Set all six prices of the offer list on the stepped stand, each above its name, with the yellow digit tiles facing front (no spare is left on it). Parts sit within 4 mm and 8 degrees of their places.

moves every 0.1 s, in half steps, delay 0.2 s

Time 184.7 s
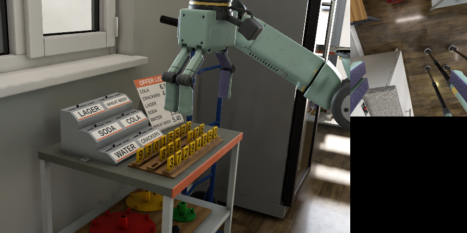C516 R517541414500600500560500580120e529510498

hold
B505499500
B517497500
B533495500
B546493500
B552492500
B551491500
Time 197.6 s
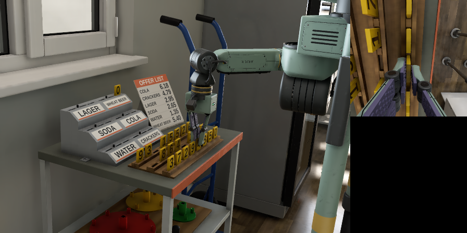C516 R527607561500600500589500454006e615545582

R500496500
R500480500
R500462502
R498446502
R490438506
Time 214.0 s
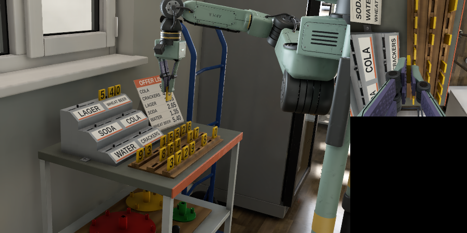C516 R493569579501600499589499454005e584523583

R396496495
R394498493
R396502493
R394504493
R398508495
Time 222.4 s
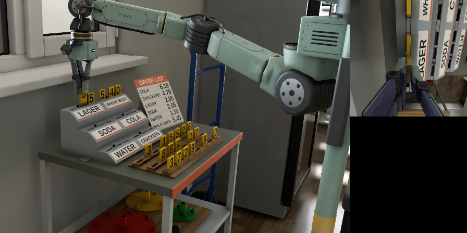C516 R436572567500600500589500454005e525527560

R500528500
R500524500500500500510
R500514500
hold
R500500500
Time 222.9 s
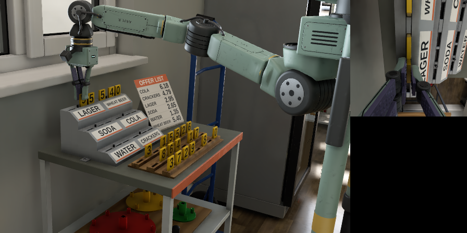C516 R436578567500600500589500454011e525529562

R500496500
R500482500
R502464500
R512456504
R528458509
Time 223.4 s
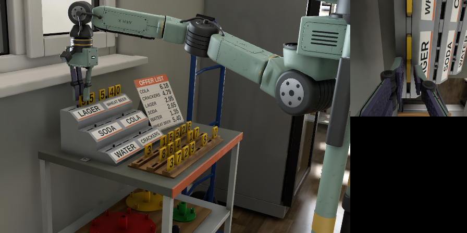C516 R436575567500600500589500454016e525527561

R559478520
R583504527
R599520535
R603528535
R603532533
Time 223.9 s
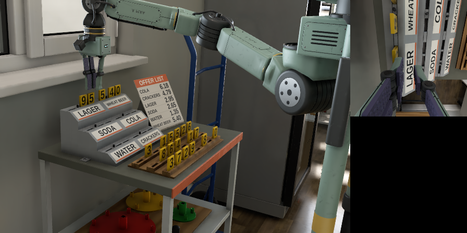C516 R450570571500600500589500454016e542524572

R601536533
R601540535
R601540533
R597540531
R597544533
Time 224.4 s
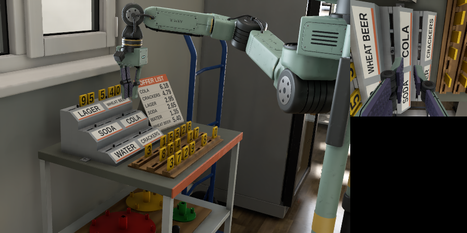C516 R477579581500600500589501454016e570527583

R599546533
R595546531
R593548529
R581546527
R563542520
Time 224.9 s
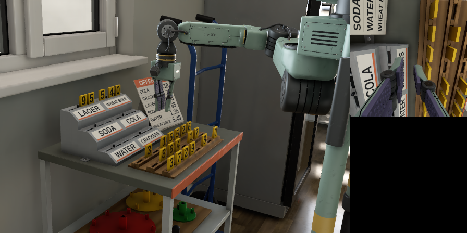C516 R504591589500600500589500454016e596534585

R538532513
R516516505
R504506502
hold
hold
